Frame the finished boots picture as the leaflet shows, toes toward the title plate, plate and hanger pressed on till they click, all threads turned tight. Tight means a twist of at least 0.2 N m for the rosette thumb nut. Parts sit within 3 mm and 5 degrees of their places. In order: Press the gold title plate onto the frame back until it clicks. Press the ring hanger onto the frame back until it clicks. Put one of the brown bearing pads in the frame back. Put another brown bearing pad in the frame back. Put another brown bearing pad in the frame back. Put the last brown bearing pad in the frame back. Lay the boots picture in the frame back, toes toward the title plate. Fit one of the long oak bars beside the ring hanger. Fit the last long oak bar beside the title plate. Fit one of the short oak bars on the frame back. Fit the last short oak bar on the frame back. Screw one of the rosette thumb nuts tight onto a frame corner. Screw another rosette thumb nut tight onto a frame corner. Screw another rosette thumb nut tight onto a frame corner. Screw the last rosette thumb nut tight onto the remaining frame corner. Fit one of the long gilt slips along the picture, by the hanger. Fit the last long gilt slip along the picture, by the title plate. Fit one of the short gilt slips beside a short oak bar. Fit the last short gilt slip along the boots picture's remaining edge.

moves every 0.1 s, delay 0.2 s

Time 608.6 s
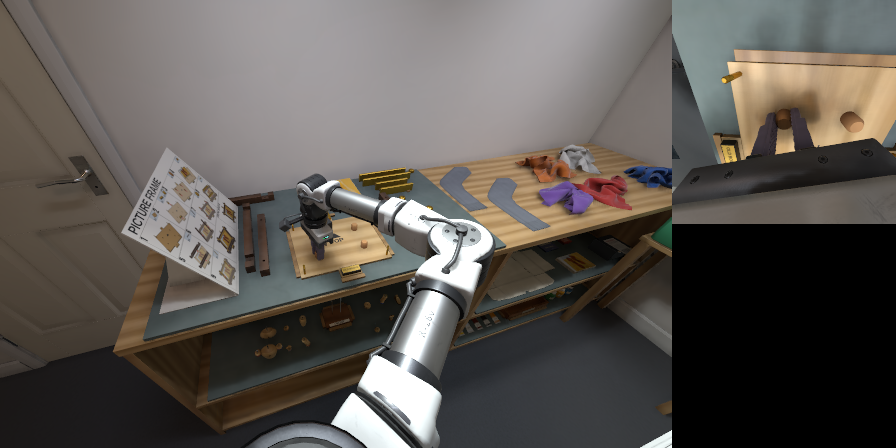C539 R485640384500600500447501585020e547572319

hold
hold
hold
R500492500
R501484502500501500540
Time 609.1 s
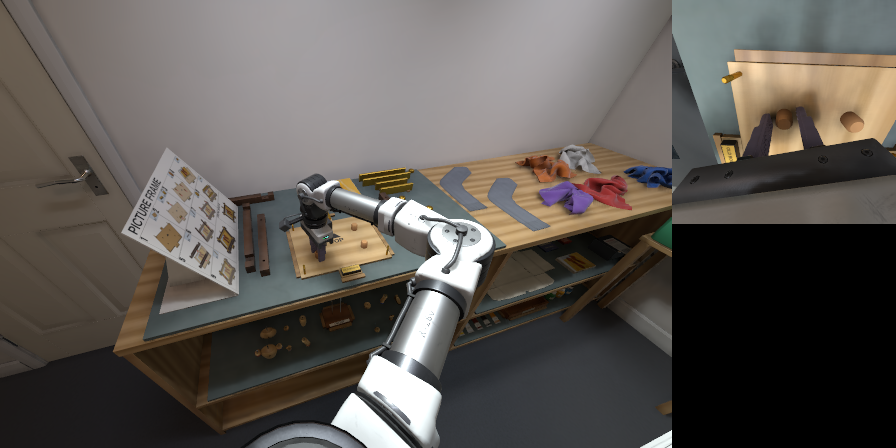C539 R485640384500600500447501585034e547572319

R505479509501502501540
R507480516502506501540
R507485518506519503540
R505490516511532505540
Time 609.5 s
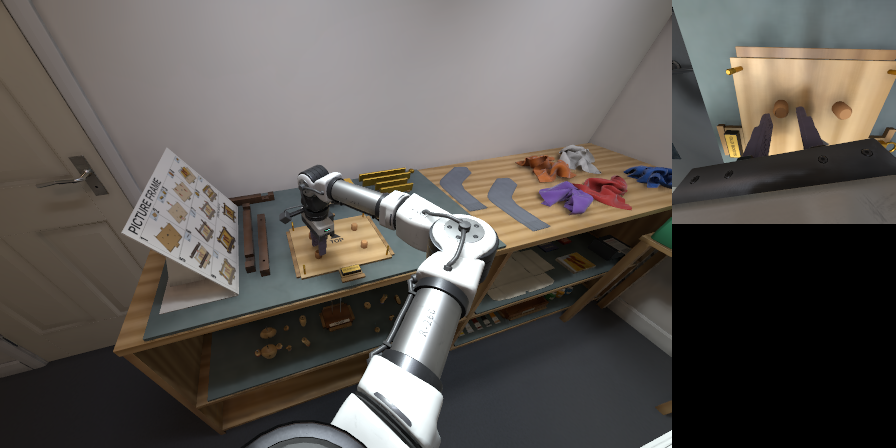C539 R486634386500600501449499586041e546570318

R505492515513539508540
R504492516513540510527
R505493517512540512500
R506492517511539514500e514506489
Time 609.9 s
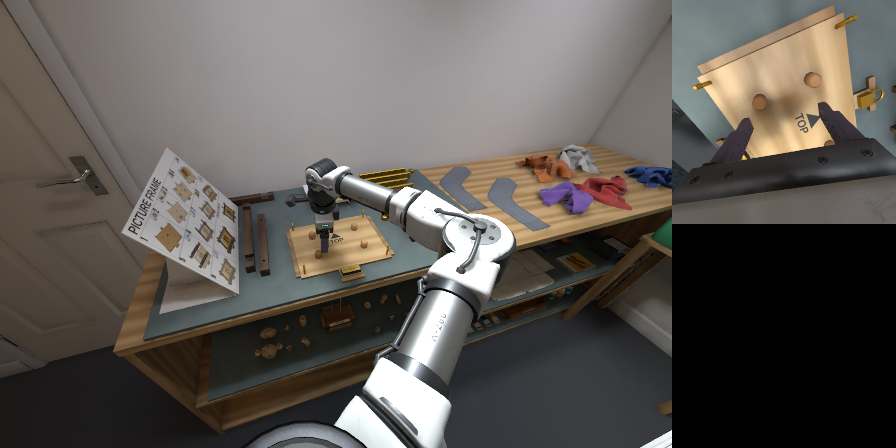C539 R489629393495599516492483598099e550567316

R507491519511539517500e514508489
R507491520511538518500
R507490521510537520500
R506490521509536522500
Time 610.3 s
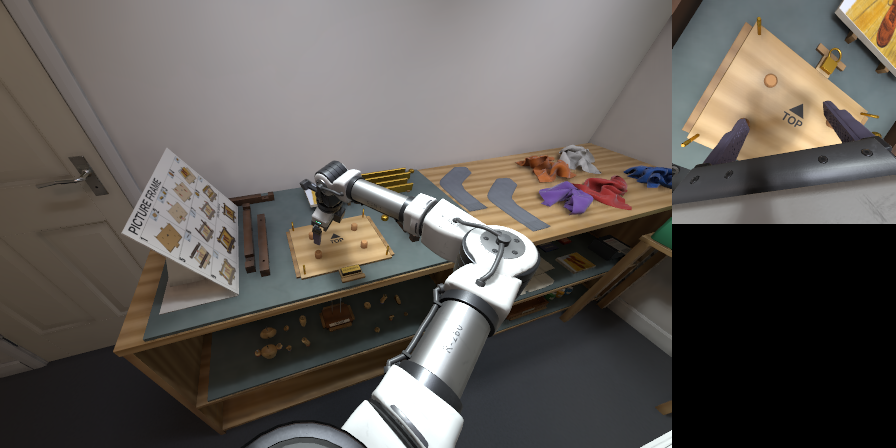C539 R491626401489592536550474582104e555569311

R508490521508535524500
R508489521508534526500
R508489521508533528500
R507489521507531529500
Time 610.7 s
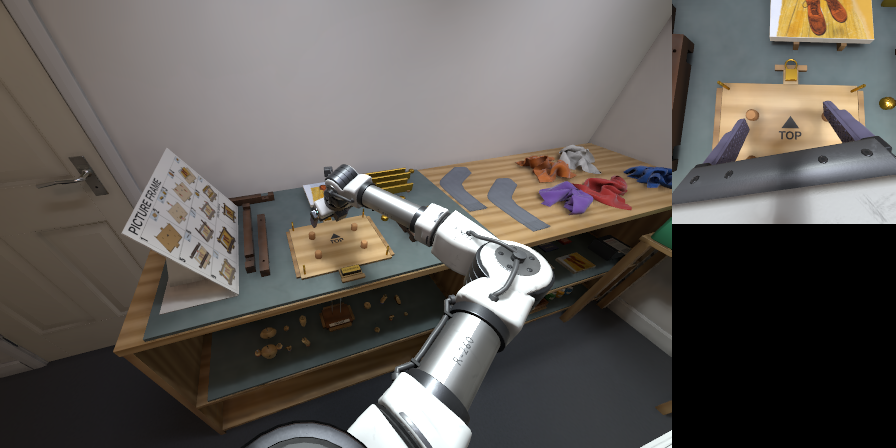C539 R494622409484582554590490543104e560573307

R508489521507529530500
R508489521506528532500
R507488521506527534500
R508488521505525535500
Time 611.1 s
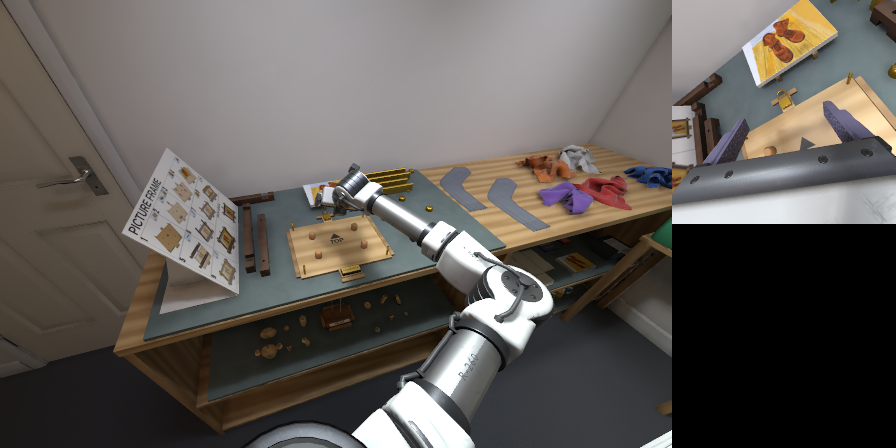C539 R498617418479568570596528501104e563583304

R508488521505523536500
R508488520505522537500
R507488520504520538500
R508488519504517538500
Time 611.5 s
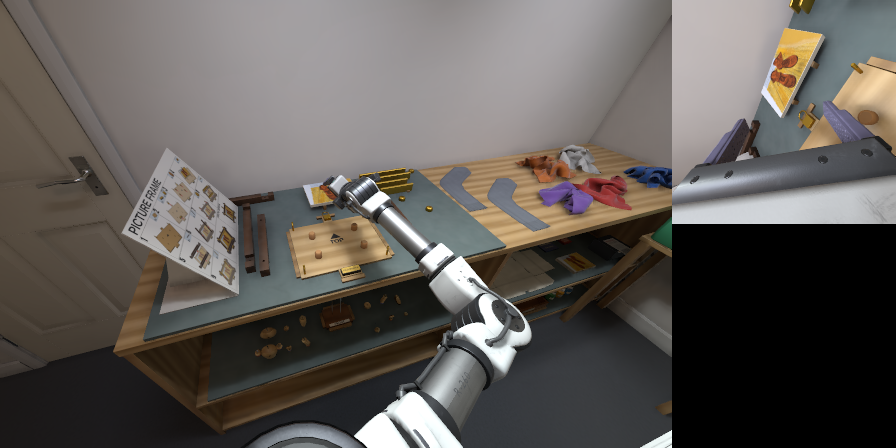C539 R501612427475551582565572475104e562599302

R506491516503513532500e485531500
R505494511502509523500e489521500
R502495506502505512500e494511500
Re497505500
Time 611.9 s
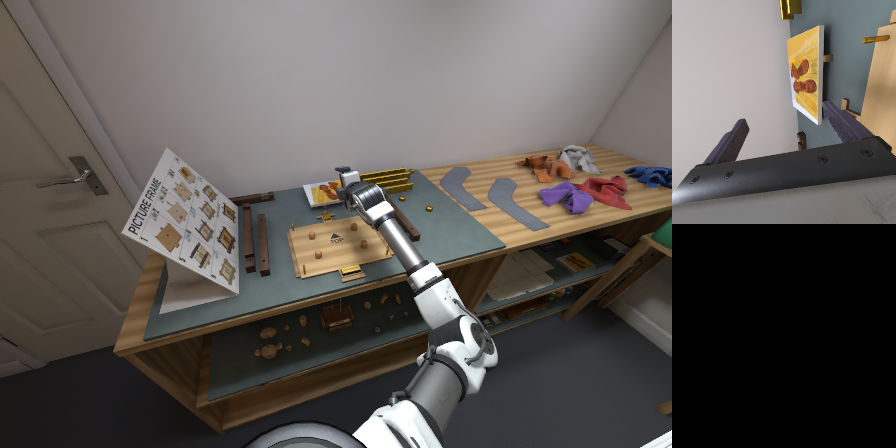C539 R504608434473534590516594469104e555615302

hold
hold
hold
R499507505
R498514511
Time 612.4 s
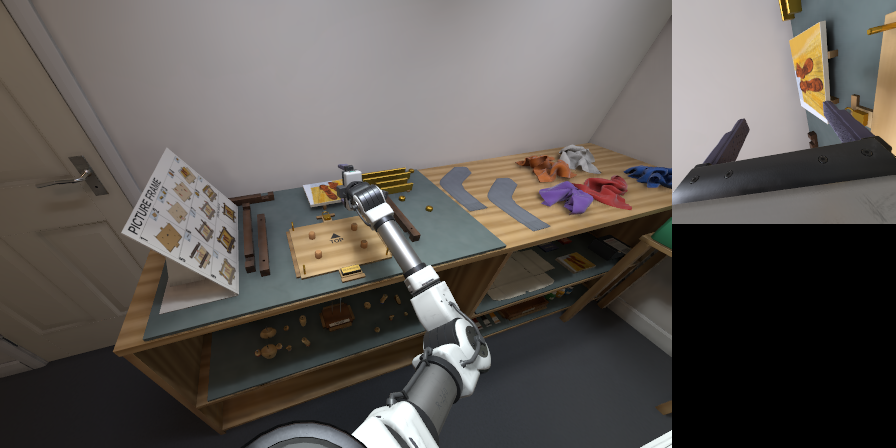C539 R505607435474531591509595470104e554618302

R496523518500499500500
R494528522
R494531524
R494529524500499500500e485498515
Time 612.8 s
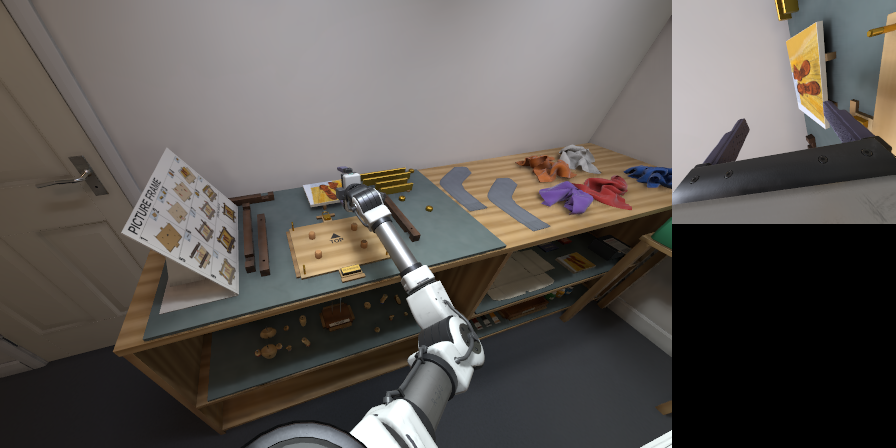C539 R504612439473531591509595470104e551618304

R494524522e487494514
R495518520
R495513518
R495510518
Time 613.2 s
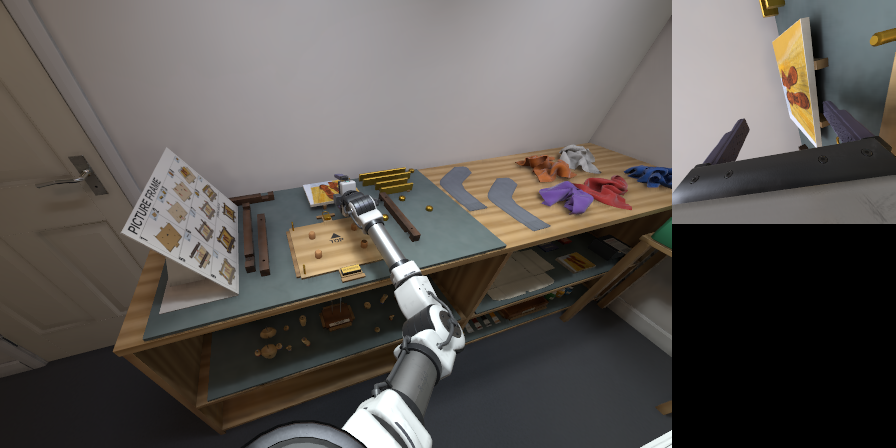C539 R502624449472531591509595470104e545618310

R495506516
R496503514
R497500510
R498499508
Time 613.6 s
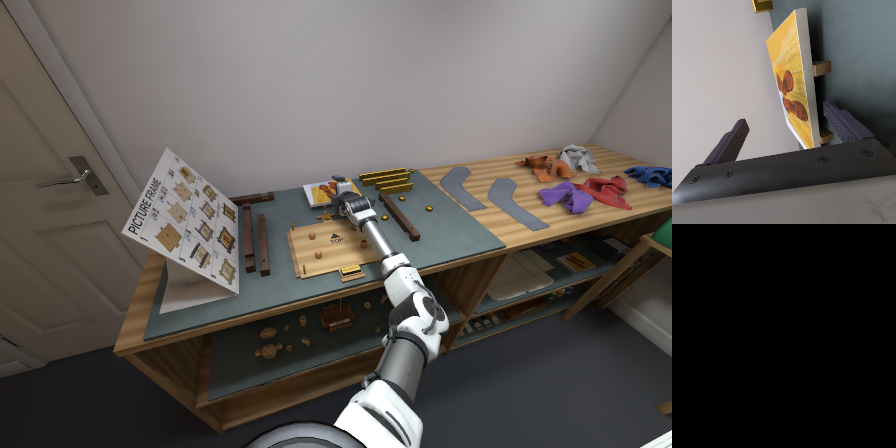C539 R499628457472531591509595470104e539615316

hold
hold
hold
R500500500500500500479
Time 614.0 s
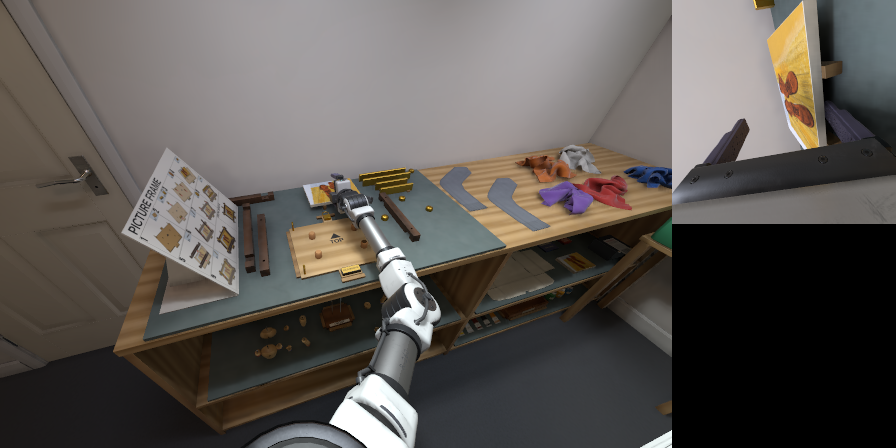C539 R498628460472531591509595471104e536613319

hold
hold
hold
hold
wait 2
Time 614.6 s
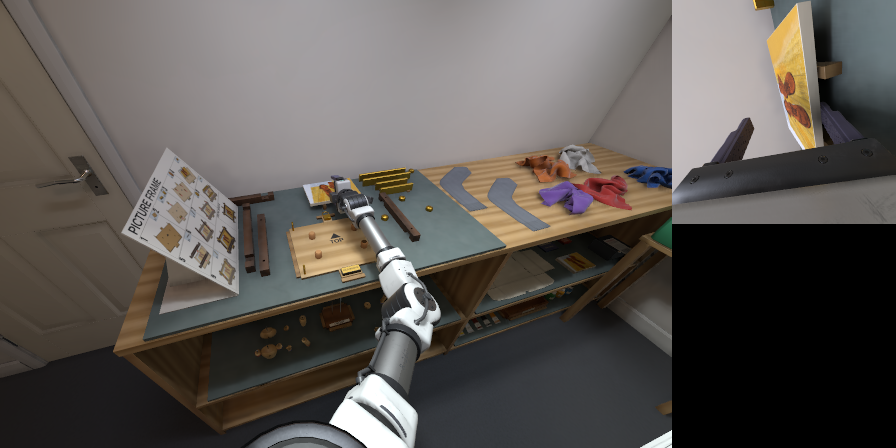C539 R498628460472531591509595470084e536613319

hold
R500499500500500500479
hold
hold
hold
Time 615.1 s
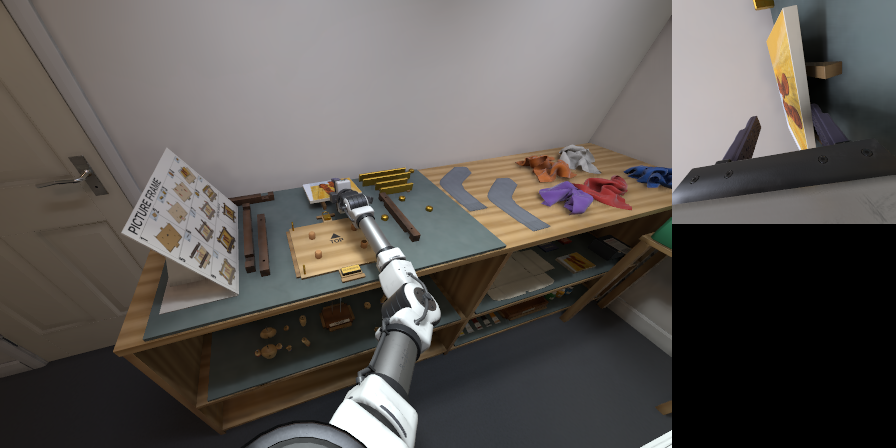C539 R498628460472531591509595470063e536613319

R500499500500500500479
hold
hold
hold
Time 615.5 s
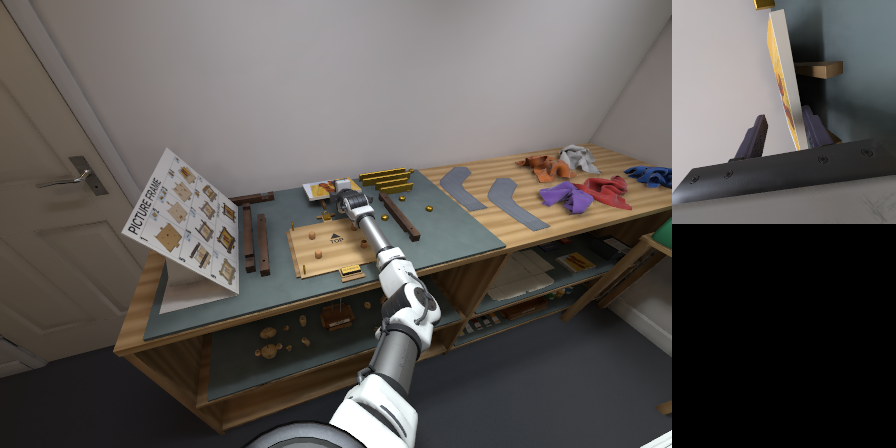C539 R498628460472531591509595470042e536613319

R500499500500500500479
hold
hold
hold
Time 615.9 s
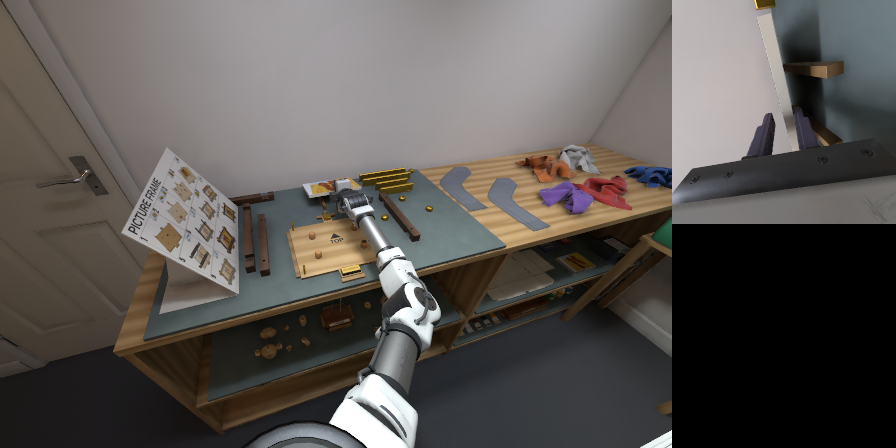C539 R498628460472531591509595470021e536613319

R500499500500500500480
hold
hold
hold
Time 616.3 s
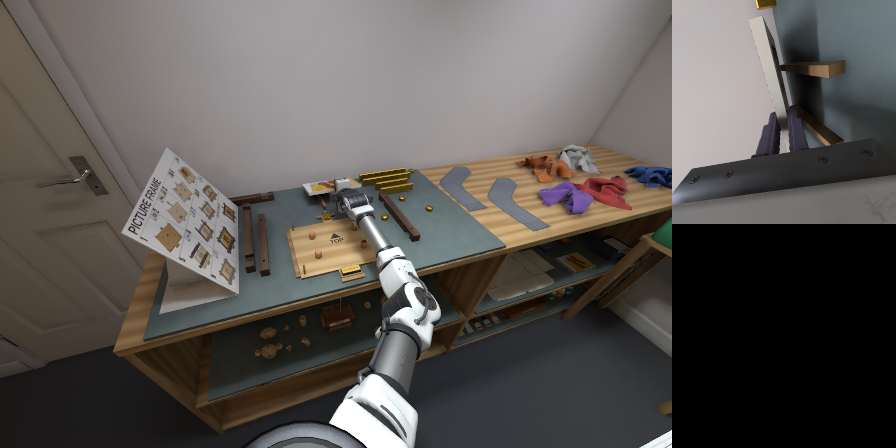C539 R498627460472531591509595471012e536613319

hold
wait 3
R500494499
R501486497
R501476495
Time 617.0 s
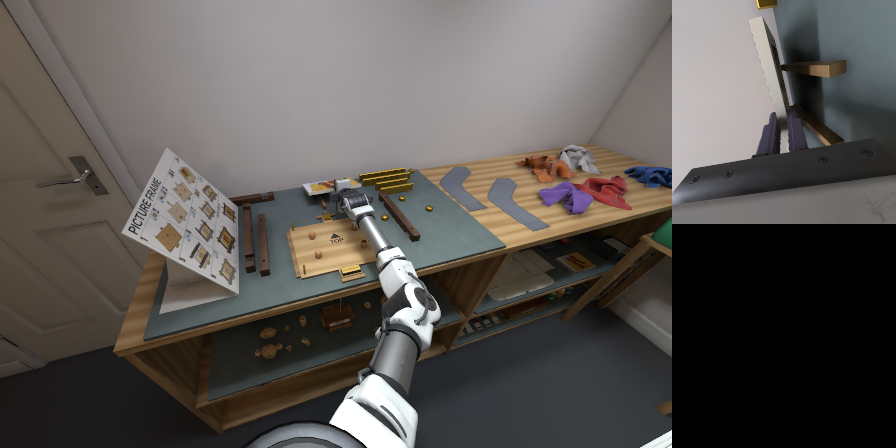C539 R498627460472530591509595471011e536613319

R502471490e513493495
R502474477e521501486
R502482463e526513476
R502492453e526524468
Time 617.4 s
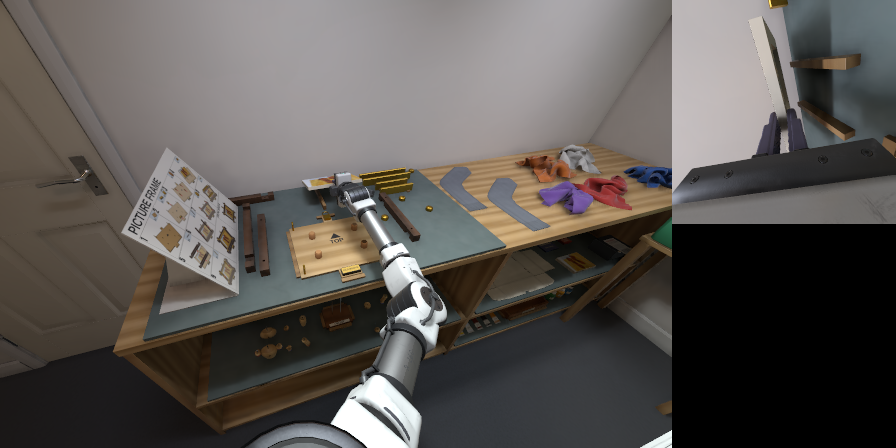C539 R499621458472531591509595470011e539611318

R502497448e524527464
R502500446e521528462
R501500446e517527461
R501500446e514525461
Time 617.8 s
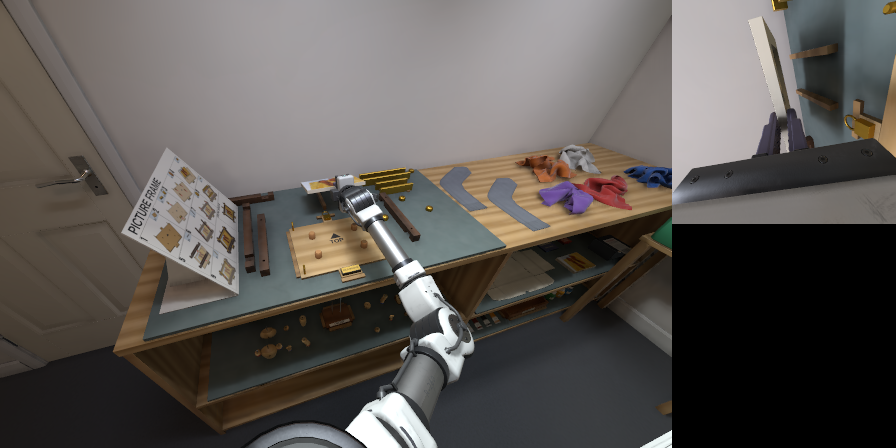C539 R500614440472531591510595470011e550619305

R501500446500500501500e512524460
R502501446e510523459
R502502447e507522459
R502504451e504520460
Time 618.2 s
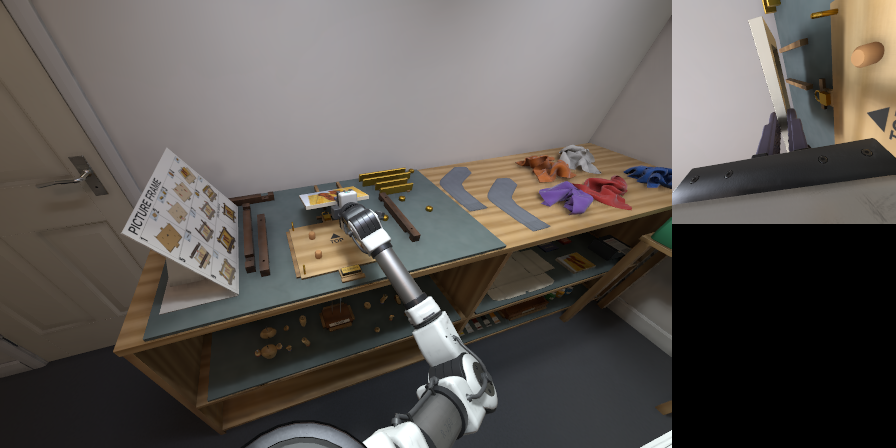C539 R501615417473531591509595470011e556630289

R502508457e501519462
R503512466e499517465
R504515474
R504514482
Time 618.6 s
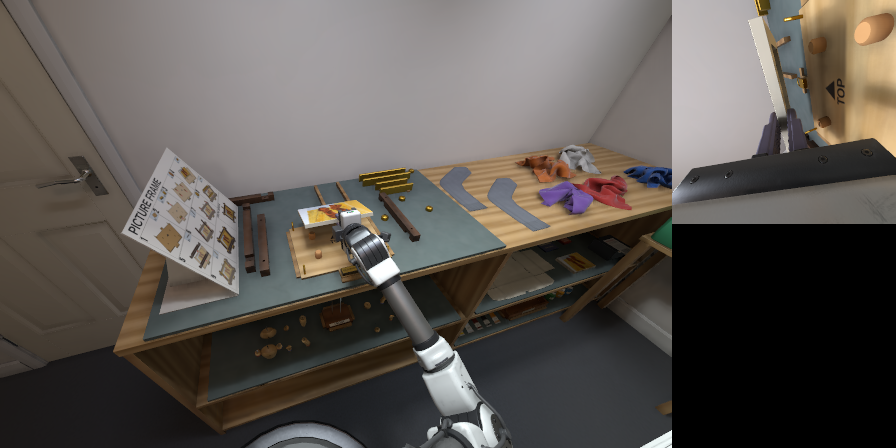C539 R502617397473531591509595470011e558638272

R503511489
R501506495
R500502498
hold
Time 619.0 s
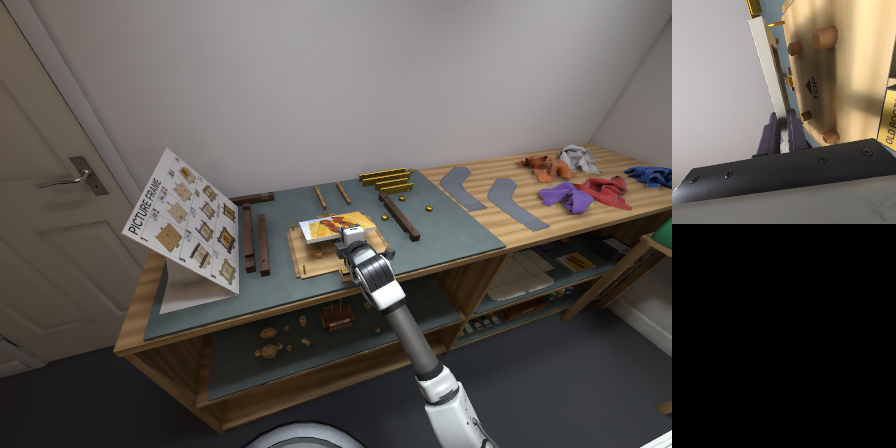C539 R504622388472531591509595470011e556643262

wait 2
R501501500
R502503500501500501500
R502504500
R502505500501500500500
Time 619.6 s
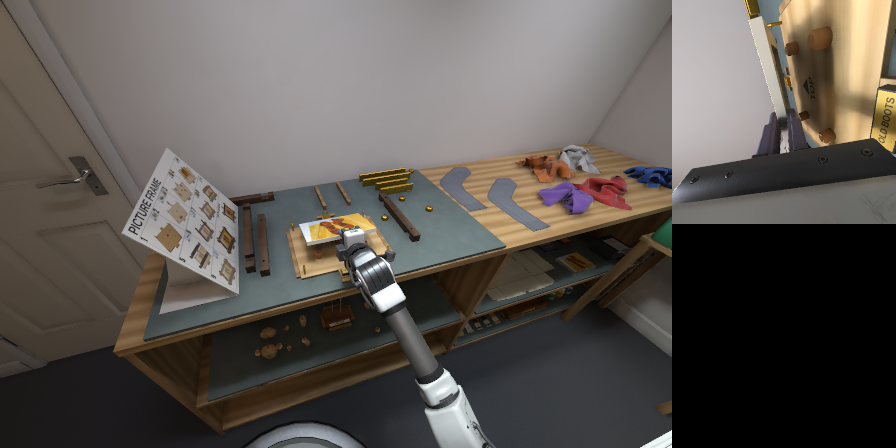C539 R504623388472532591509595470011e556644261

R502505500
R502505500501500500500
R501505500
R501506500
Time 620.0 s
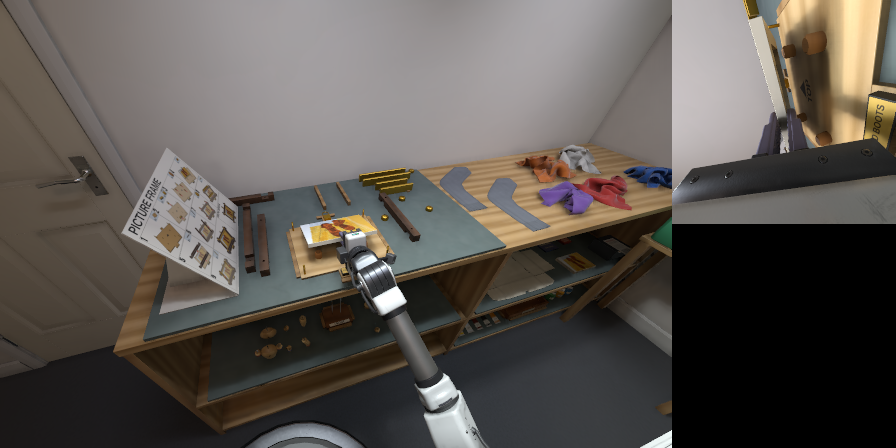C539 R505625388472531591509595471011e555645260

R500506500
R500505499
R500504499
hold
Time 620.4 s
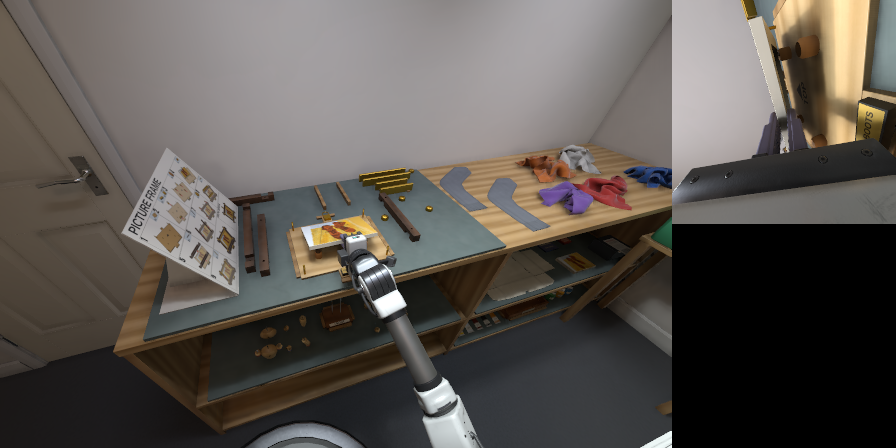C539 R505627388472530591509595471011e554646258

R501500498
hold
R500500500
hold
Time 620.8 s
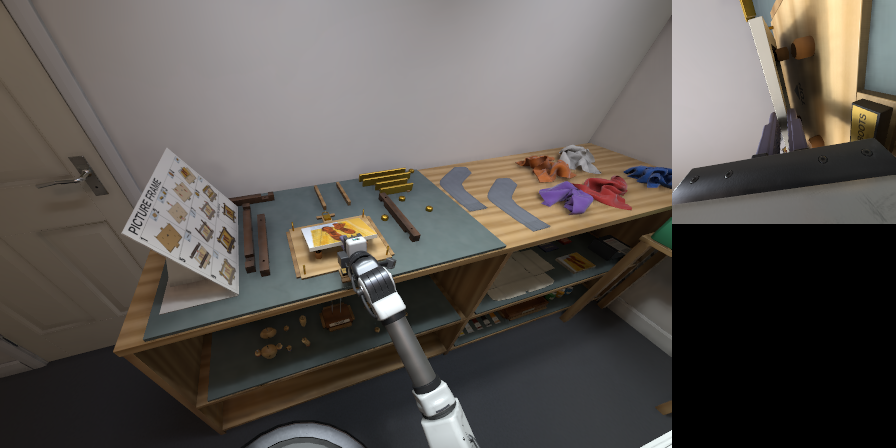C539 R505628387472530591509596472011e554647257

hold
hold
hold
hold
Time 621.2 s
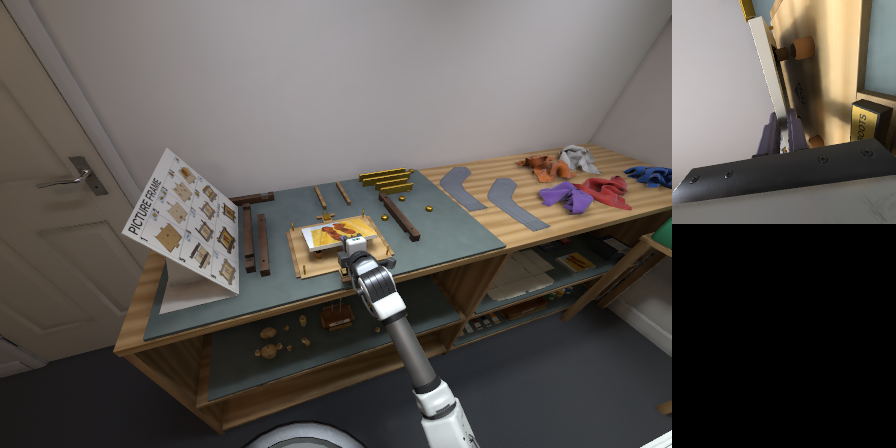C539 R505629387472530591509595471011e554647257

R500500500500500500511
R500500499499500499525
hold
R501499499500500500500
hold
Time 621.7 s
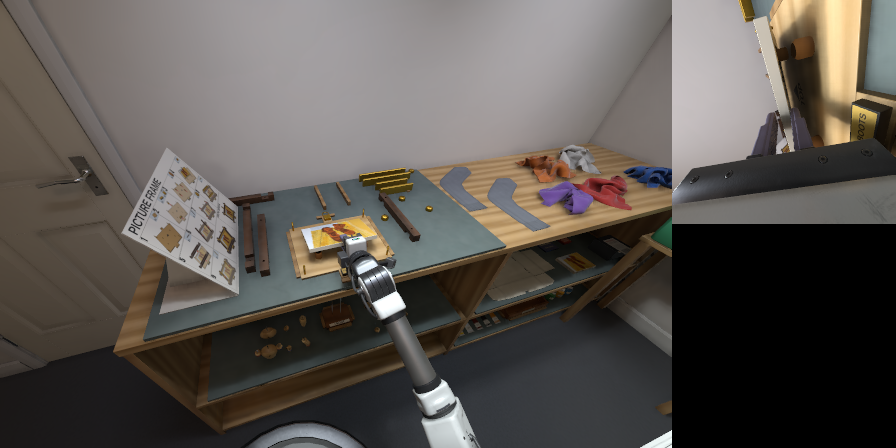C539 R505629387472531591510595470027e554647258

R500500499500500500514
hold
hold
hold
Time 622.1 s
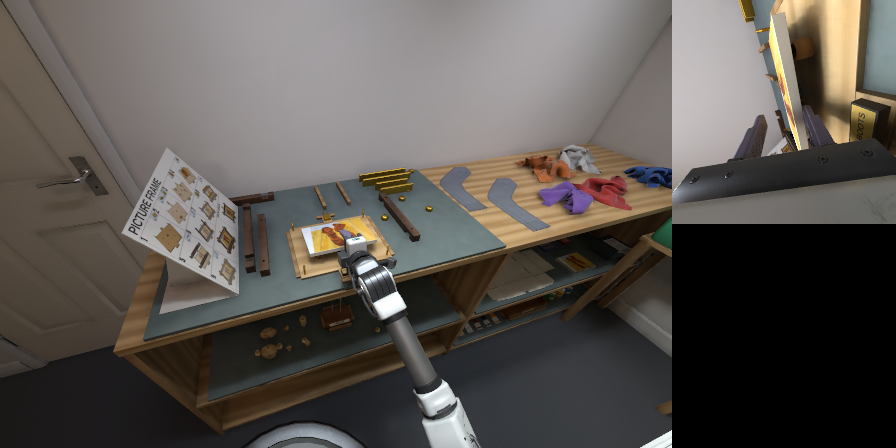C539 R505628387472531591509595471050e554647257

R500500500500500500513
hold
R501500499
hold
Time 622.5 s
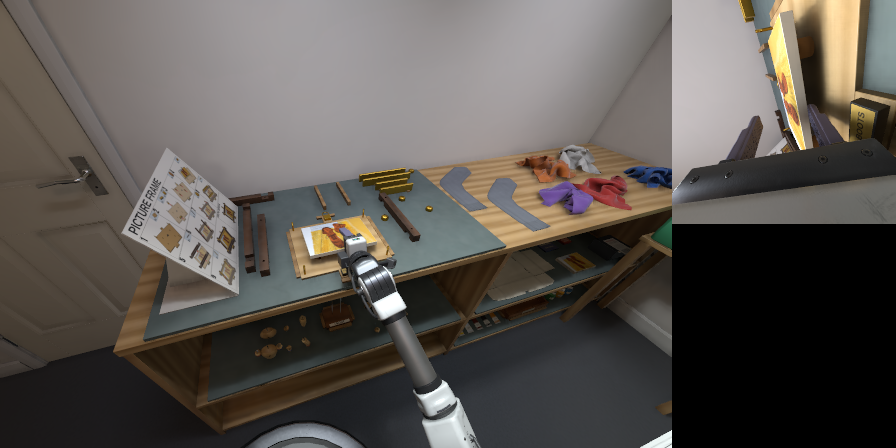C539 R505628387472531591509595470063e554647257

R500500499500500500512
hold
R500500499500500500510
hold
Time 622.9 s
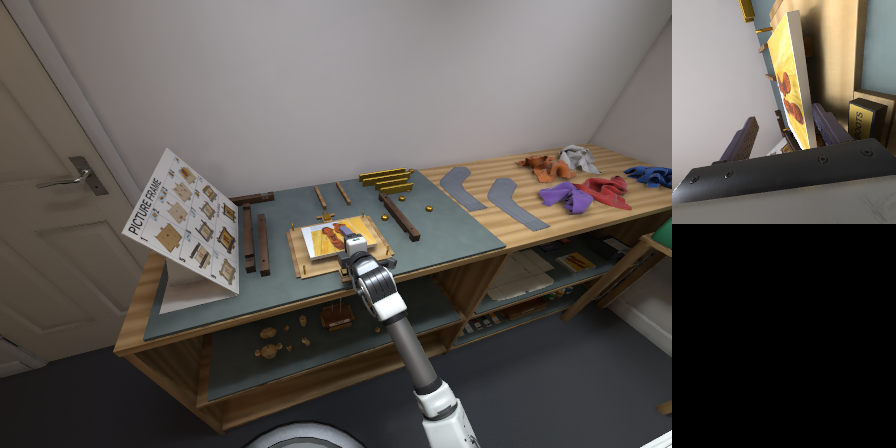C539 R505628387472531591509595470075e554647257

hold
R500500499
hold
R501500497
R502499494
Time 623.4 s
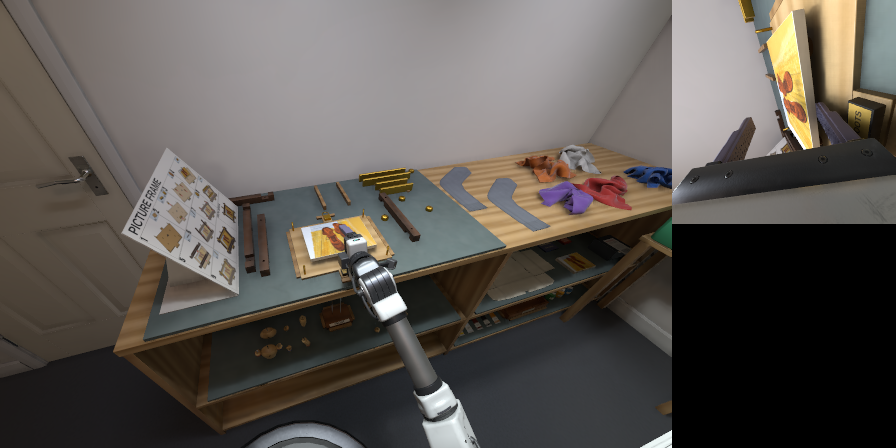C539 R505628386472531591509595470085e554647257

R504498490
R505496486
R506491481
R507487478e508493482
